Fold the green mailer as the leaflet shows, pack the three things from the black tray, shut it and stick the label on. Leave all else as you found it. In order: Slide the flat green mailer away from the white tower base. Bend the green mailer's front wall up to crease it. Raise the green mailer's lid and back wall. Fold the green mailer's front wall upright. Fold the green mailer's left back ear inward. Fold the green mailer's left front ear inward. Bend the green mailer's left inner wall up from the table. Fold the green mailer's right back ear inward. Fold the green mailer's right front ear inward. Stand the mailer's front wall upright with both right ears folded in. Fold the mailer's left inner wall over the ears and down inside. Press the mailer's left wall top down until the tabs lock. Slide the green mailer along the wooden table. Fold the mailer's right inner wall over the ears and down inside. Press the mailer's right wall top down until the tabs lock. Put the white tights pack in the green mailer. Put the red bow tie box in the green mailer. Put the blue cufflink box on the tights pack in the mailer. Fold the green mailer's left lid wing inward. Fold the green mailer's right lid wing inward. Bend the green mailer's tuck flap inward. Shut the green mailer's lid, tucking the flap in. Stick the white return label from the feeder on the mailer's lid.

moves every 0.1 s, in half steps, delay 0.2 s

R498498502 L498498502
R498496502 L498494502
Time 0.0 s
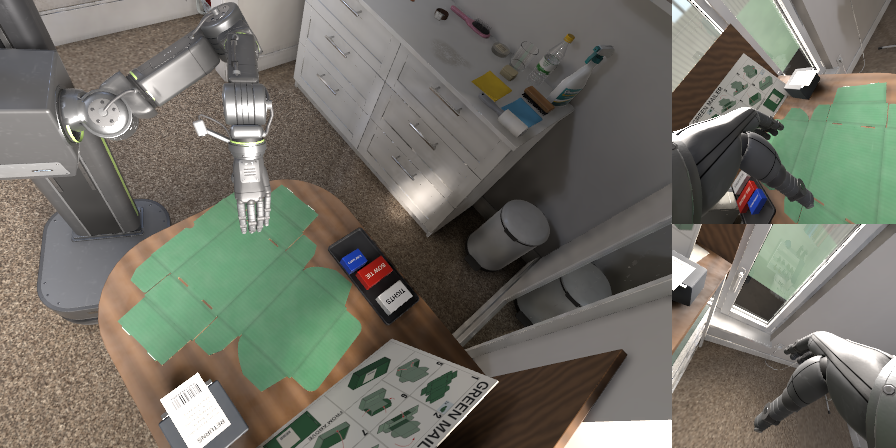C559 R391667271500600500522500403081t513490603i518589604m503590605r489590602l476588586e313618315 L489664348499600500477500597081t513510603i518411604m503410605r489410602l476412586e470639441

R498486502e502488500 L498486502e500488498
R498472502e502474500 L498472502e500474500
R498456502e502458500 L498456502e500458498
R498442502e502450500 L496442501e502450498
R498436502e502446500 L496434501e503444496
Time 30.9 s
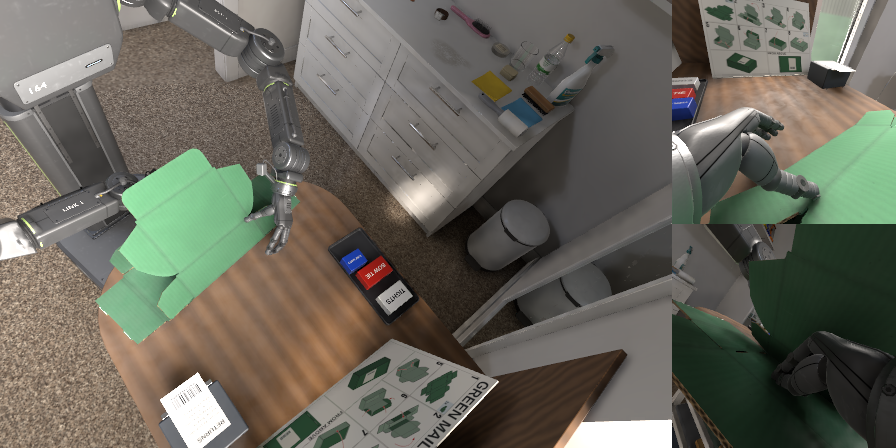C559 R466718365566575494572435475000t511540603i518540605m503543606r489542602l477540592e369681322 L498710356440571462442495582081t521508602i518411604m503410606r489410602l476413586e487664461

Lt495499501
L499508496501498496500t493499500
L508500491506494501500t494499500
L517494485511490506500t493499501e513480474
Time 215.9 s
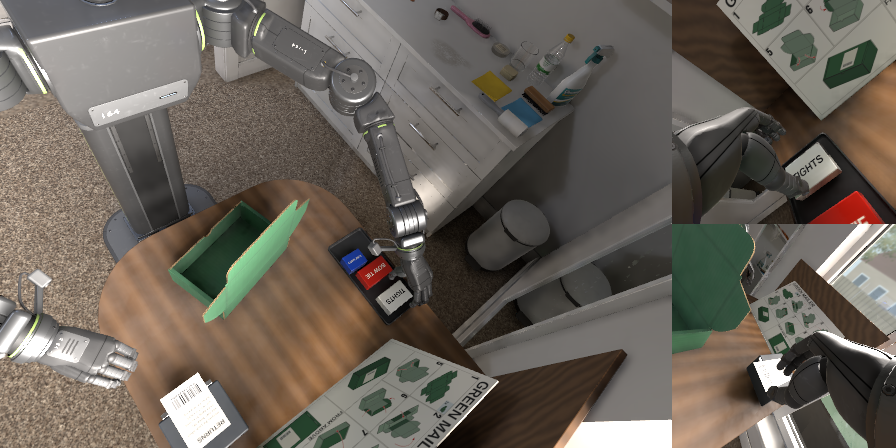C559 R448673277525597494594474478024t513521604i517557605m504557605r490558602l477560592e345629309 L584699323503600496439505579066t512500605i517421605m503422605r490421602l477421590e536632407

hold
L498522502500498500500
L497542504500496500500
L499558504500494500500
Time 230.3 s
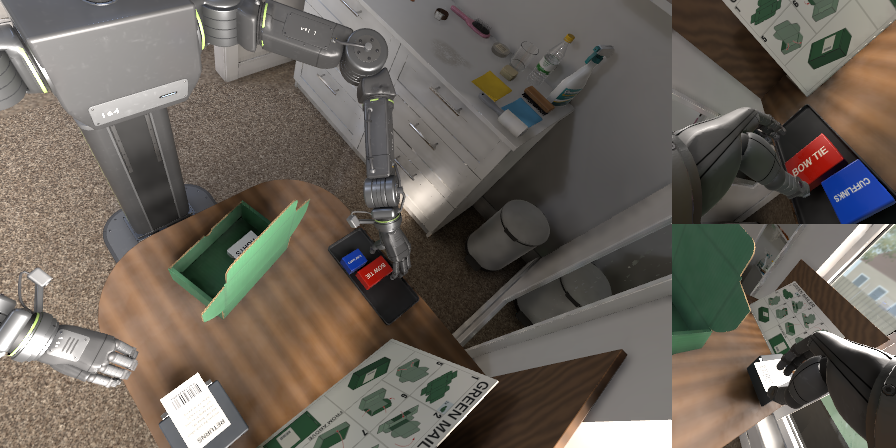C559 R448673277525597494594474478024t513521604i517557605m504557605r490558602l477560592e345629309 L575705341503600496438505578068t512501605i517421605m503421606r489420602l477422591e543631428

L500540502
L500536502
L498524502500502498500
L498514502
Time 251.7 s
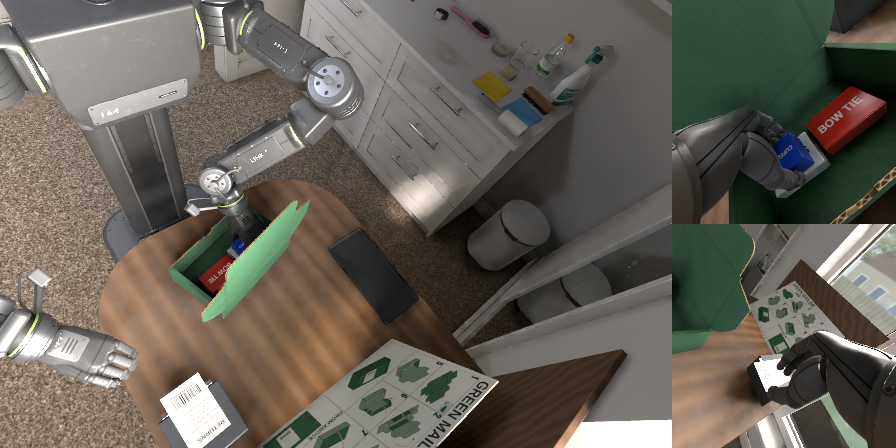C559 R448673277525597494594474478024t513521604i517557605m504557605r490558602l477560592e345629309 L490710348500600500425500566050t513493604i518431605m504431605r490430603l476429592e526621391

Lr499500500
hold
L501476504e499478504
L503436505e492430509
L515410521502506500500t500495500i500506500m500505500r500505500l500504500e504402535
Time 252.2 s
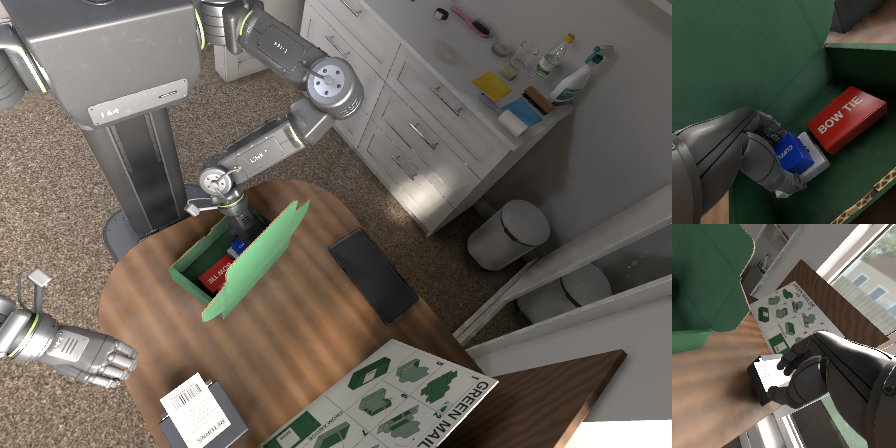C559 R448673277525597494594474478024t513521604i517557605m504557605r490558602l477560592e345629309 L490710348500600500425500566054t512494605i518428605m504427605r489427602l477425592e526620391

L534412549506516503500t500496500e525400576
L555434579509526506500t500496500i500506500m500505500r500505500l500504500e548428618
L570462600511532508500t500496500i500505500m500505500r500505500l499504500e573474663
L576482609513536508500t500496500i500505500m500505500r500505500l500504500e583518699
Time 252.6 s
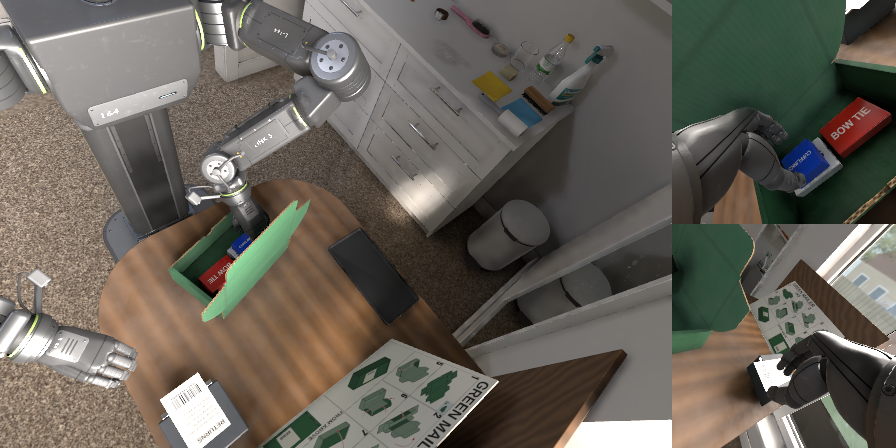C559 R447673277525597494594474478024t513521604i517557605m504557605r490558602l477560592e345629309 L493698351499600502428498569046t512491605i518433605m504431605r489431602l477429592e529606401

L580494614512538510500t500496500i500505500m500505500r500505500l500504500e570548726
L580496614513538508500t500496500i500504500m500505500r500506500l500504500e545566739
L579498615513538508500t500496500i500504500m499505500r500506500l500504500e513582748
L564498597511532508500t500495500i500504500m499505500r500506500l500504500e491574703
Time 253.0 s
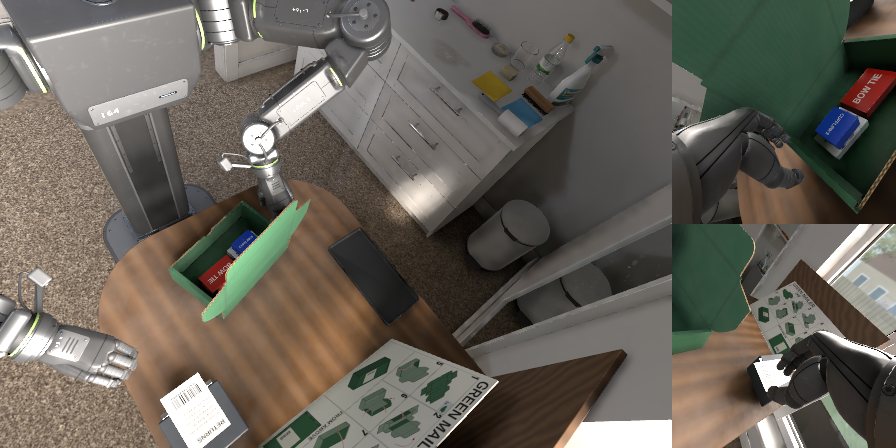C559 R448673277525597494594474478024t513521604i517557605m504557605r490558602l477560592e345629309 L506695368495599509443490581036t513487605i518439605m504437605r489437603l477434592e541610434

L542500562507522505500t500495500i500504500m500505500r500506500l500504500e484554627
Lt500495500i500504500m500505500r500506500l500504500e490524557
L506500509t500495500i500504500m500505500r500506500l500504500
Lt500495500i500504500m500505500r500506500l500505500
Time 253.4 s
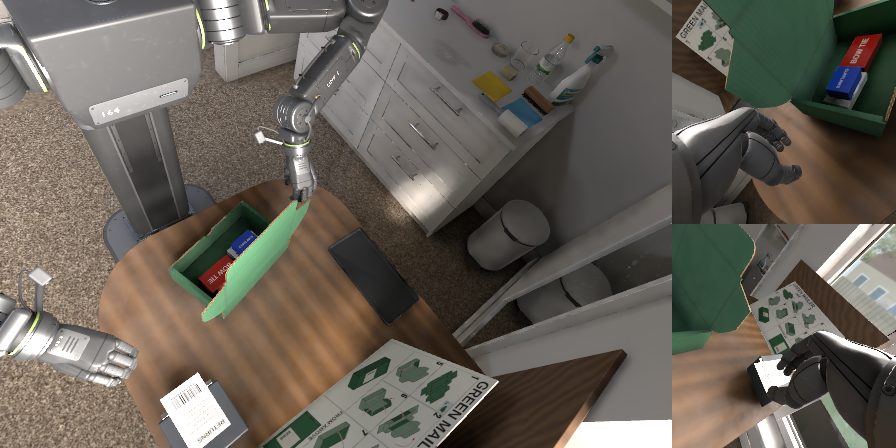C559 R448673278525597494594474478024t513521604i517557605m504557605r490558602l477560592e345629309 L515694382492599515458483589025t513481605i517444605m503444605r489445603l477439592e541620460

Lt500495500i500504500m500505500r500506500l500505500
Lt500495500i500504500m500505500r500506499l500505500
Lt500494500i500504500m500505500r500506499l500506500
Lt500494500i500504500m500505500r500505500l500505500
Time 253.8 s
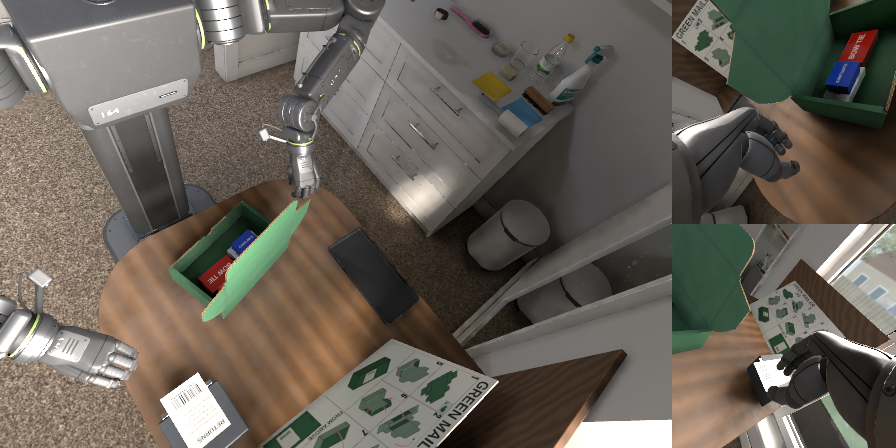C559 R448673277525597494594474478024t513521604i517557605m504557605r490558602l477560592e345629309 L516694383493598516459482589014t513475605i517448605m503450605r489452603l477445592e540620461

Lt500494500i500504500m500505500l500506500
L498498500t500494500i500504500m500505500l500506500
Lt500494500i500505500l500505500
Li500505500
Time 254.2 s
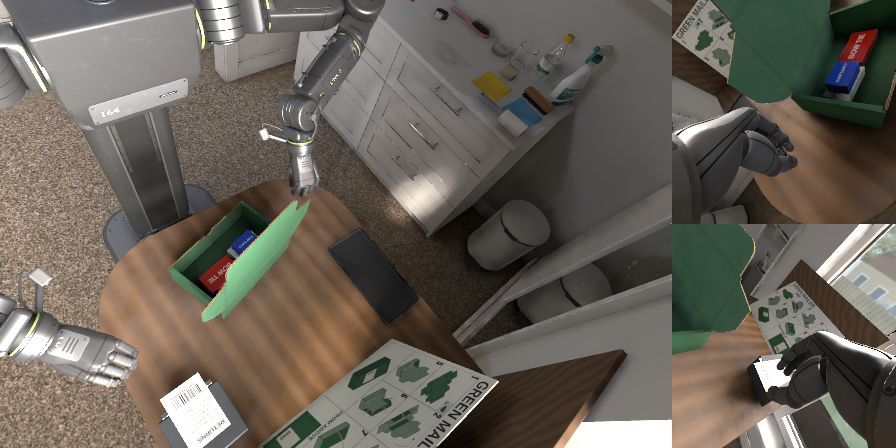C559 R448673277525597494594474478024t513521604i517557605m504557605r490558602l477560592e345629309 L516694383493598516459482589002t513469605i517453605m503456605r489458603l477452592e540620461

Lt500494498i500503499m500502499
Lt500492497i500504498
Lt500494498i500503499
hold
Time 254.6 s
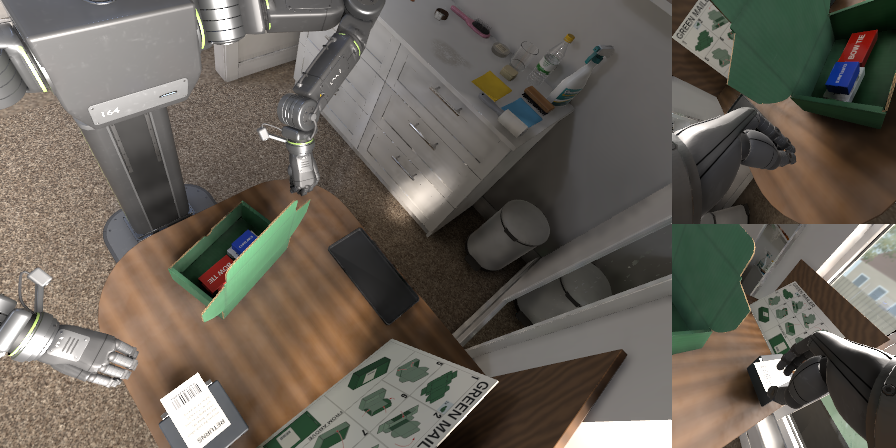C559 R448673277525597494594474478024t513521604i517557605m504557605r490558602l477560592e345629309 L516694383493598516459482589000t513465605i518456606m503458605r489458602l477456592e540620461

B499499502
Li499503499 B494493510
Lt501496499 B485482526
B476469543
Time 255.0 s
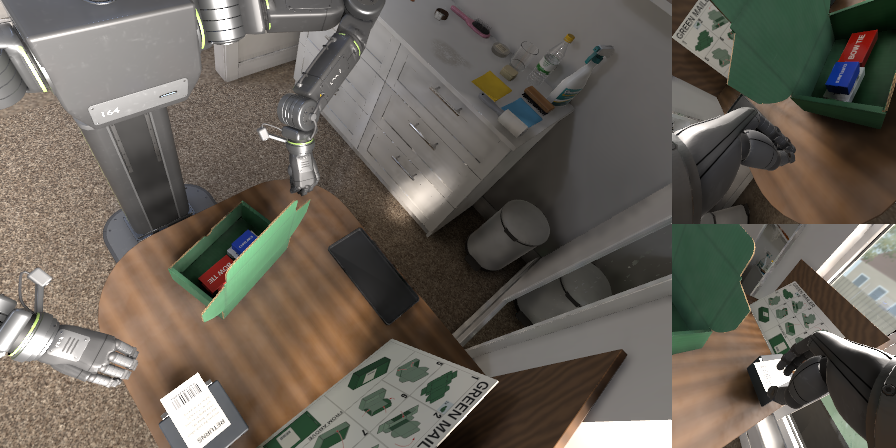C559 R448673277525597494594474479024t513521604i517557605m504557605r490558602l477560592e345629308 L516694383492598516458482589000t512464605i518456606m503459605r489458602l477456592e539620462

Lm500501500 B469460556
B465455562
Li500502499 B464454563
Lt500496499 B467457558
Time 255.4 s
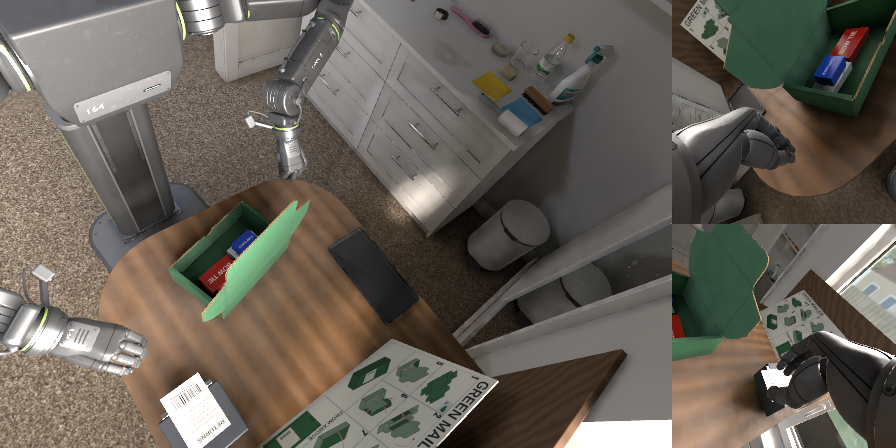C559 R449673283526597498596474491024t513521604i517557605m504557605r490558602l477560592e343629299 L502694397490598515447483583000t512464605i517456606m503459605r489458602l477456592e512620480

B473465549
B481476534
B491489517
hold
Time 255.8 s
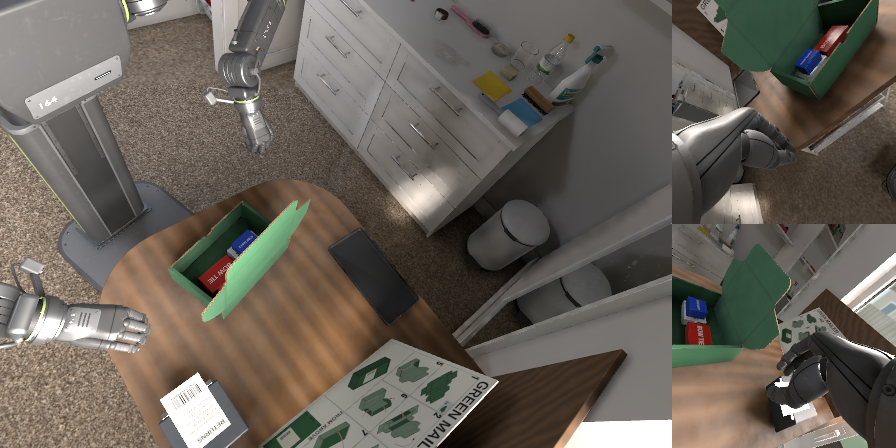C559 R449673289526597502596474507024t513521604i517557605m504557605r490558602l477560592e343629289 L483694410489598513434483573000t512464605i518456606m503459605r489458602l477456592e483620493

hold
hold
hold
hold
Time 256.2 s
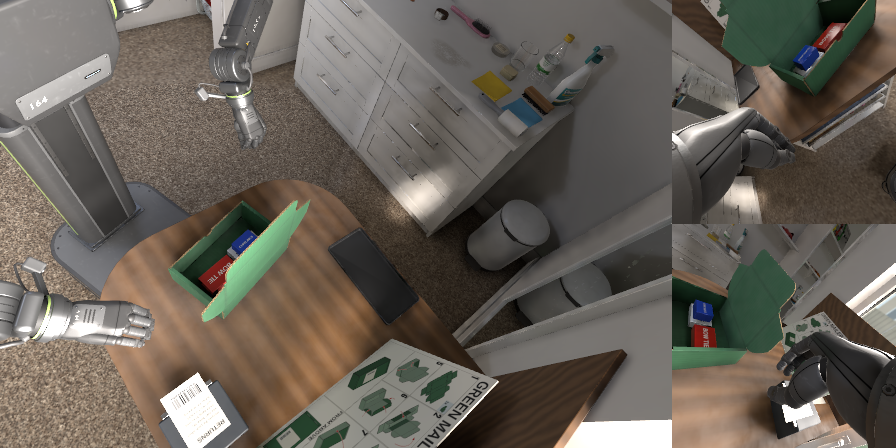C559 R451673290525597502596475508024t513521604i517557605m504557605r490558602l477560592e343629289 L483695412488598513433482572000t512464605i518456606m503459605r489458602l477456592e482620493

hold
hold
hold
hold
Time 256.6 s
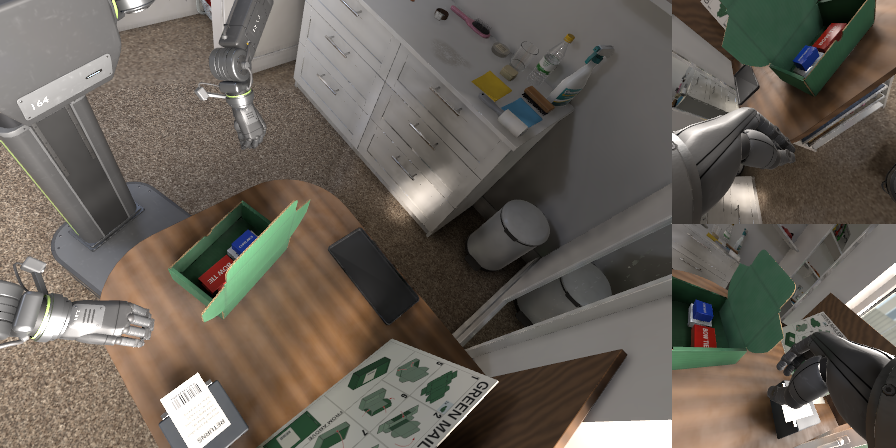C559 R450673290526597502596474508024t513521604i517557605m504557605r490558602l477560592e343629289 L482694411488598513433483572000t512464605i518456606m503459605r489458602l477456592e482620493

hold
R518464525500508502500 L516492491490512498500
R540432550500516502500 L536486482481522495500e483522527
R561404570499522504500 L553482475471532493500e478526535
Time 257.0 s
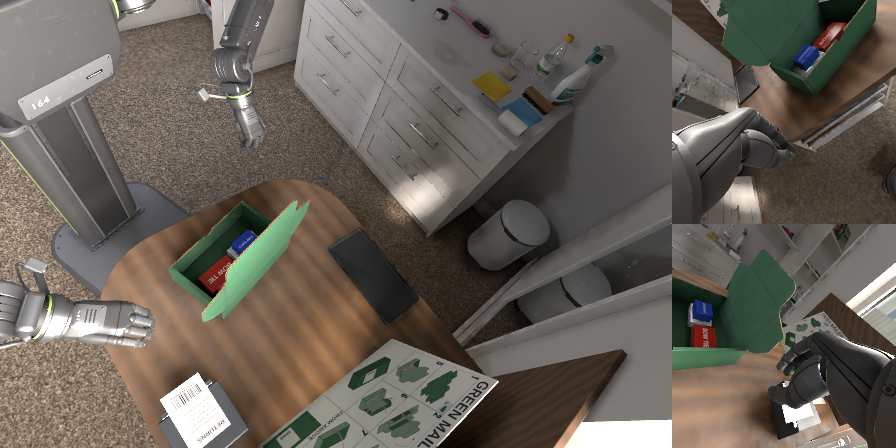C559 R450673290526597502596474508024t513521604i517557605m504557605r490558602l477560592e343629289 L482694411488598513433483572000t512464605i518456606m503459605r489458602l477456592e482620494

R570394577499524504500 L561480474467534492500e478530531
R571390580499526504500 L564478473465536492500e482524523
R571392580499526504500 L564478471465536492500e489520514
R577402581499526504500 L562478470465536490500e497518504
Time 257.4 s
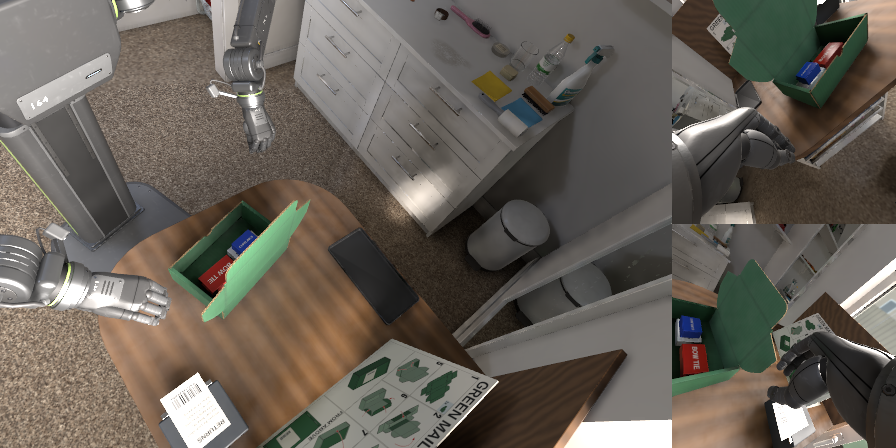C559 R460659300523597499597477497024t513521604i517557605m504557605r490558602l477560592e355622287 L490692407492600500446495584000t512464605i518456606m503459605r489458602l477456592e479624499

R585416584501526504500 L562478468465536490500e505512493
R598446588501524504500 L564478471465536490500
R608474592501524506500 L566480471465536490500
R614496591501524506500 L566478469465536490500
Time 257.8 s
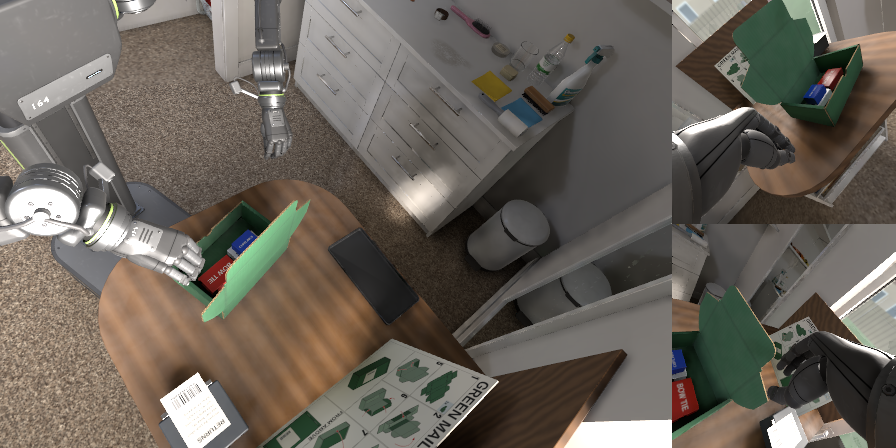C559 R473644312520598497597480483024t513521604i517557605m504557605r490558602l477560592e375614290 L500689401494598483464513592000t512464605i518456606m503459605r489458602l477456592e479626499

R616510591501524506500e649480577 L566478469465534490500
R614518589501522504500e641486588 L565478467465534490500
R607524584501520504500e626494591 L563478466463536491500
R578544563502514502500 L563476466463536491500
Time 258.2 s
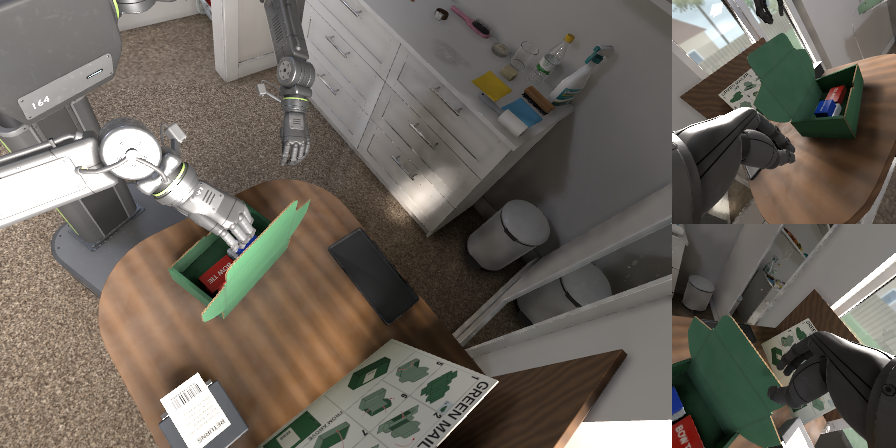C559 R491643327515599495594484471024t513521604i517557605m504557605r490558602l477560592e399610300 L511686396493594467484531594000t512464605i518456606m503459605r489458602l477456592e482630494

R546566537 L561476464463536491500e529560438
R518584513500504500500 L562476462463536489500e529568426
R504586501t500503500i500497500m500497500r500497500l500497500 L561480456465536490500e531574406
R498564498t500505500i500495500m500495500r500495500l500495500 L560484437467532492500e531574380
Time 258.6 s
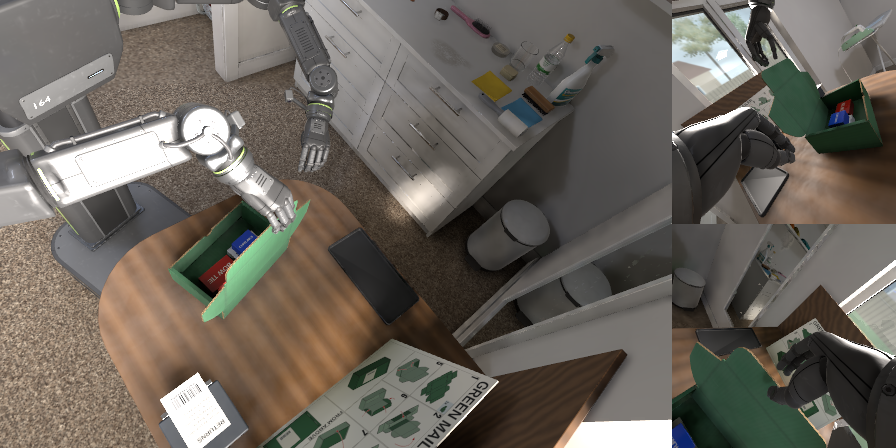C559 R504649336513599495592486464024t513521604i517557605m504557605r490558602l477560592e410611309 L521683391489588454501547588000t512464605i518456606m503459605r489458602l477456592e485636488

Rt500505500i500495500m500495500r500495500l500495500 L555490416473526493500e532570351
R498514500t500504500i500495500m500494500r500495500l500495500 L543498392482516497500e522560339
Rt500504500i500495500m500494500r500495500l500495500 L529504383e514546340
Rt499504500i500495500m500494500r500495500l500495500 L512506409498502500500e505528381
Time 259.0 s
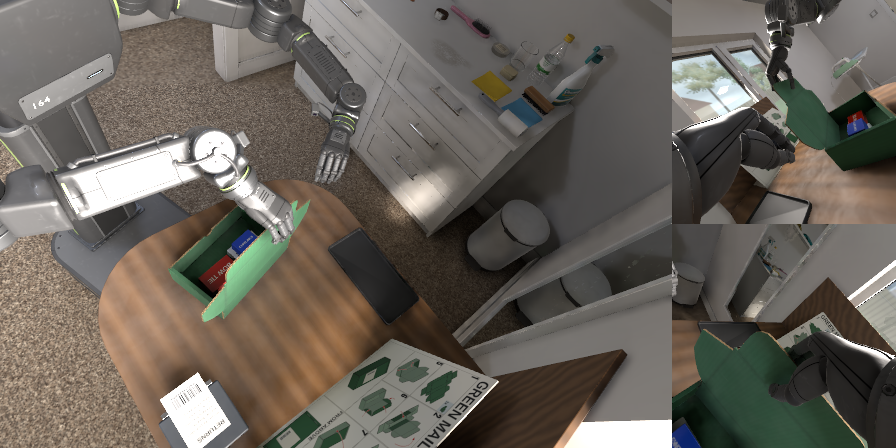C559 R505660336513599494592486463014t513526604i517552605m504553606r490553602l477555592e411616309 L532679379482578440521563575000t512464605i518456606m503459605r489458602l477456592e491649465

Rt499504500i500494500m500494500r500495500l500495500 L503502446
Rt500504500i500494500m500494500r500495500l500495500
Rt500505500i500494500r500495500l500494500
Rt500502500i500498499m500499499r500495500
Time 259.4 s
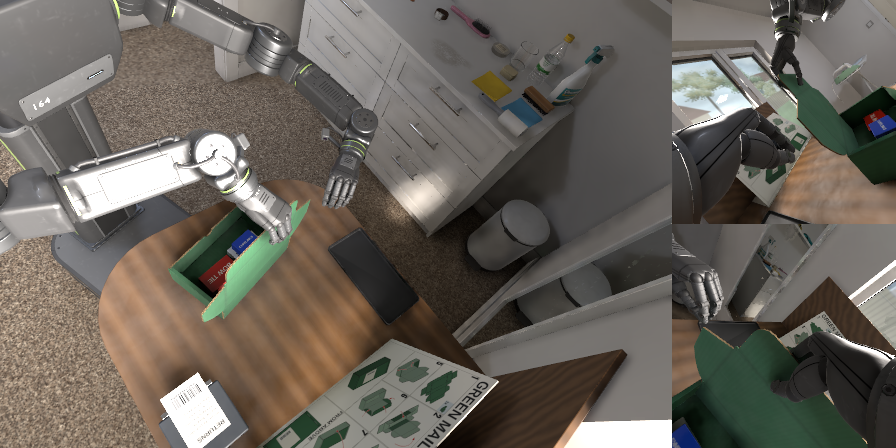C559 R505661336513599494592486463003t512530605i517546606m504545606r490547602l477549592e411617309 L534680365480576439522565573000t512464605i518456606m503459605r489458602l477456592e491653451

Rt502513495i499492496m500497498r500493500l500494500
R498506498t503526487i499486493m500494496
R501512496t505535479i499482490m501492495
Rt505533480
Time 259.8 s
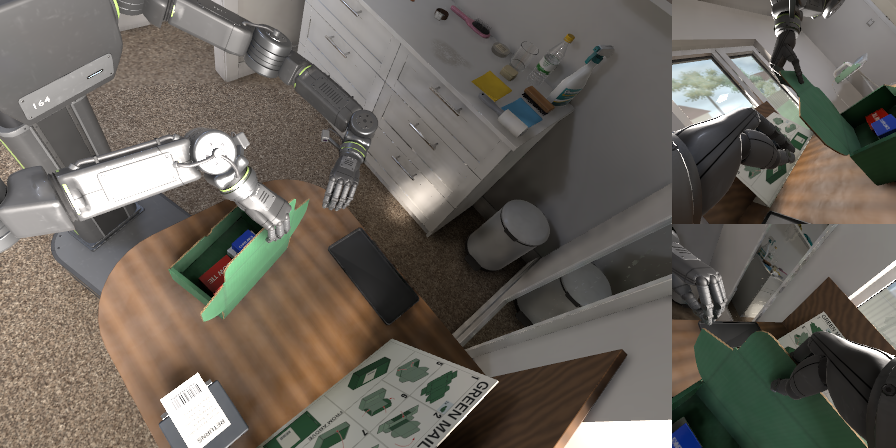C559 R505661336513599494592486463000t513531605i517543606m503541604r489540603l477542592e411617309 L535680365481577439522564573000t512464605i518456606m503459605r489458602l477456592e491653451

R498510498t504533481i499480490m501491496r501495497
Rt503531483m499489495r502494496
hold
hold
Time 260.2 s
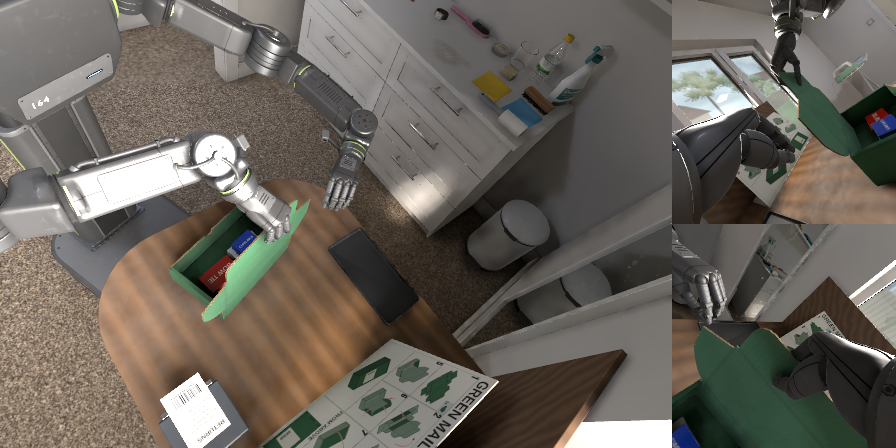C559 R505661336513599494592486463000t514534603i518544606m502542605r489539603l477540592e412617309 L534680365481577439522564573000t512464605i518456606m503459605r489458602l477456592e491653450

Rt503532482m502491495r501496498
hold
hold
hold
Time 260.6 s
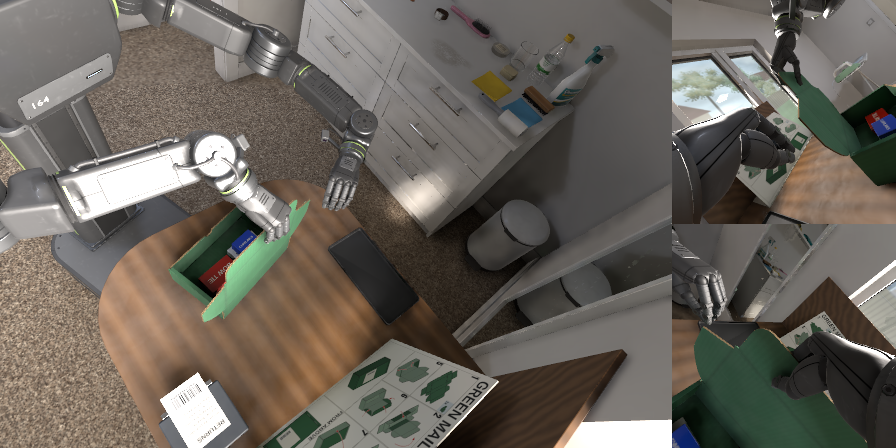C559 R505661336513599494592486463000t514534604i518544606m504541605r490539602l477540592e411617309 L534680365481577439522564573000t512464605i518456606m503459605r489458602l477456592e491653450

L484504485
L469508470e492522497
L456512462
L451512467498500500500
L449508491496498499500
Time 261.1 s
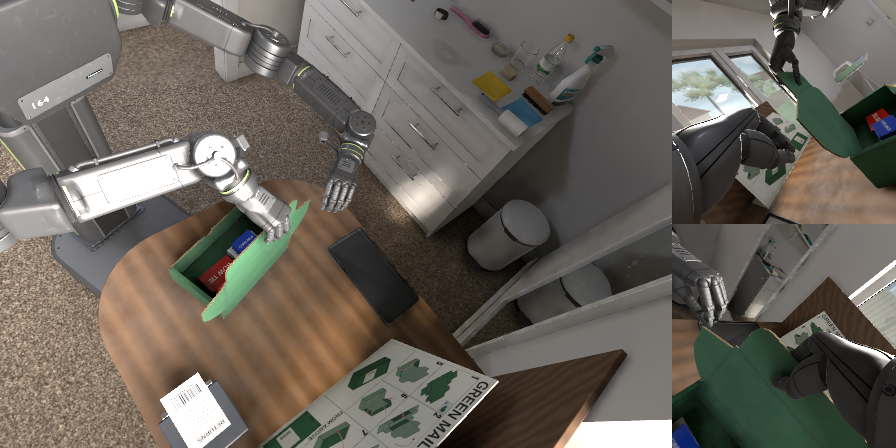C559 R505661336513599494592486463000t514534604i518544606m505541605r490539602l477540592e411617309 L532681362481577439522564573000t512464605i518456606m503459605r489458602l477456592e490655451

L446506517494492501500
L440504532491486503500
Rt502531482m499490494 L432502531487482504500
L424502515485478503500
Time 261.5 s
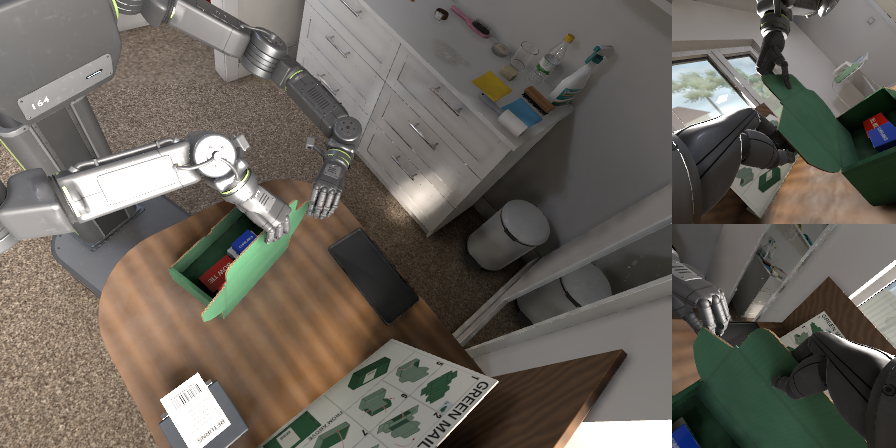C559 R505661336513599495592486463000t514533604i518544606m505541605r490539602l477540592e411617309 L524682361482576437521566573000t512464605i518455606m503459605r489458602l477456592e488660460

L423502501483476503500
L430500484486472502500
L438500473487466502500
L449498469492460501500
